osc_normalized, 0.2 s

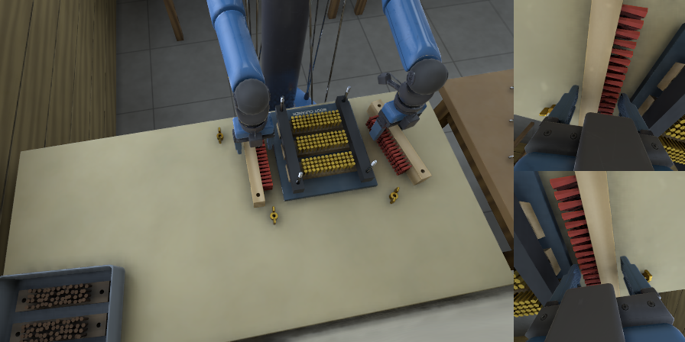R 377 -189 37, 0 0 -100, 0 -100 0, 76. L 390 194 38, 0 0 -100, 21 -98 0, 74. Base. Camera 767 -234 789, -38 5 -92, 16 99 -1

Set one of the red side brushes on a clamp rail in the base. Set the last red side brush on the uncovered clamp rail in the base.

[0.000, 0.000, 0.000, 0.000, 0.000, 0.000, -0.01, 0.000, 0.000, 0.000, 0.000, 0.000, 0.000, -0.08, 0.000, 0.000, 0.000]
